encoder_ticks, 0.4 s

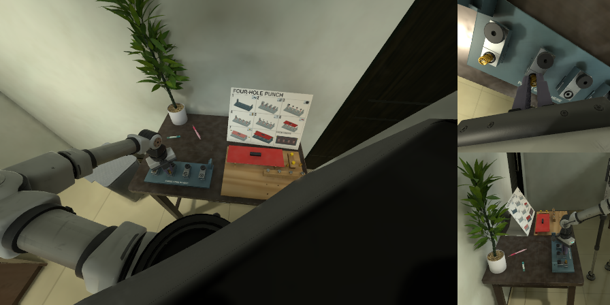R joints -52 103 119 108 86 59 122, 705 44 60, 0 0 -100, 12 -99 0, 11. Torso joints 671. Camera 235 -35 704, 53 -28 -80, -47 -88 0
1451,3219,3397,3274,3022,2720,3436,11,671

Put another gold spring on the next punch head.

1451,3218,3398,3275,3023,2719,3435,22,671
